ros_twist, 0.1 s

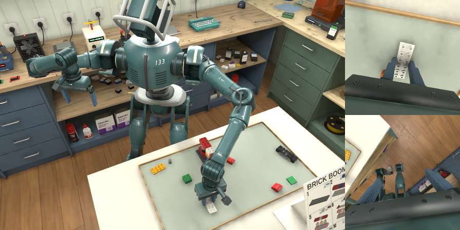R 345 -234 286, 0 0 -100, 0 -100 0, 110. L 557 340 23, 0 0 -100, 50 -87 0, 31. Base. Camera 1065 306 958, -71 -15 -68, -18 98 -2

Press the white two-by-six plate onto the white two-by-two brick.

right_twist: {linear: {x: 0.000, y: 0.000, z: 0.000}, angular: {x: 0.00, y: 0.00, z: 0.00}}
right_gripper: {position: 0.110}
left_twist: {linear: {x: -0.058, y: -0.003, z: 0.132}, angular: {x: -0.01, y: -0.01, z: 0.04}}
left_gripper: {position: 0.022}
cmd_vel: {linear: {x: 0.000, y: 0.000}, angular: {z: 0.00}}
